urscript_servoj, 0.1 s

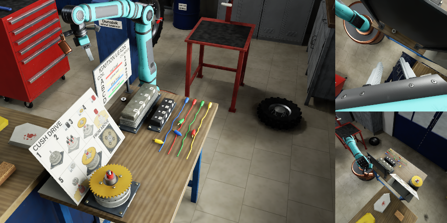R joints 3 -2 80 7 111 38, 581 1 295, -15 13 -98, 63 78 0, 47. Base. Camera 1630 1042 1055, -69 -38 -62, -49 87 0
servoj([0.0484, -0.0342, 1.3897, 0.1268, 1.9373, 0.6649])
rq_move(146)
set_base([0.000, 0.000, 0.0000])

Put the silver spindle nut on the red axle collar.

servoj([0.0766, -0.0444, 1.5244, 0.2471, 1.9187, 0.7776])
